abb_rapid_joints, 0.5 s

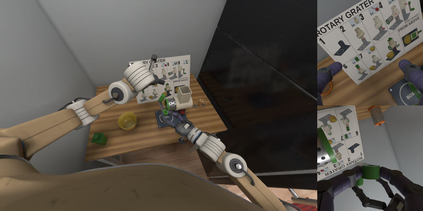R joints -3 20 -41 118 -10 -18 -51, 354 18 220, 61 78 -15, -68 61 40, 19, tips 0 -17 145, 0 19 146. L joints 46 13 -57 115 11 -104 123, 497 110 307, 76 3 -65, -14 -97 -21, 87, tips 0 52 146, 0 -51 147. Torso joints 601. Base. Camera 87 11 660, 57 9 -82, 15 -99 0
T_ROB_R: MoveAbsJ [-2.5,20.3,-41.5,117.7,-10.4,-18.3,-50.9], vmax, fine, tool0;
T_ROB_R: g_MoveTo 19.2;
T_ROB_R: Set_thumb [0.0,-17.3,145.1];
T_ROB_R: Set_index [0.0,18.5,145.6];
T_ROB_L: MoveAbsJ [46.2,12.9,-56.9,115.2,11.2,-104.0,122.6], vmax, fine, tool0;
T_ROB_L: g_MoveTo 87.0;
T_ROB_L: Set_thumb [0.0,52.2,145.9];
T_ROB_L: Set_index [0.0,-51.3,146.7];
Set_torso [600.7];
Set_base [0.0,0.0,0.0];

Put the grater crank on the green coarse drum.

T_ROB_R: MoveAbsJ [-17.5,39.7,-28.1,120.0,-8.1,5.8,-28.8], vmax, fine, tool0;
T_ROB_R: g_MoveTo 4.5;
T_ROB_R: Set_thumb [0.0,6.1,134.2];
T_ROB_R: Set_index [0.0,-13.7,128.4];
T_ROB_L: MoveAbsJ [11.1,1.1,-23.8,119.5,-9.2,-72.9,75.1], vmax, fine, tool0;
T_ROB_L: g_MoveTo 87.6;
T_ROB_L: Set_thumb [0.0,53.1,145.6];
T_ROB_L: Set_index [0.0,-52.4,146.3];
